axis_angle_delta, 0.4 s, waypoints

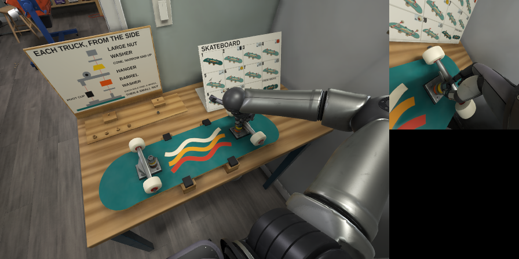R 439 -378 125, -1 1 -100, 26 -97 -1, 8, tips 13 22 104, 13 50 105, 5 37 63, -9 34 55. Base. Head -25 52. Camera 119 -34 635, 56 -26 -79, -42 -91 0

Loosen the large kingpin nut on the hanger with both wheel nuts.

position: 0.1 0.1 0.0; rotation: 0.00 -0.01 1.00 50.2; gripper: 0.0; thumb: 0.1 1.8 -0.5; index: 0.3 -1.7 -0.7; middle: 0.0 0.0 -0.5; ring: 0.0 0.0 -0.3
base: 0.0 0.0 0.0
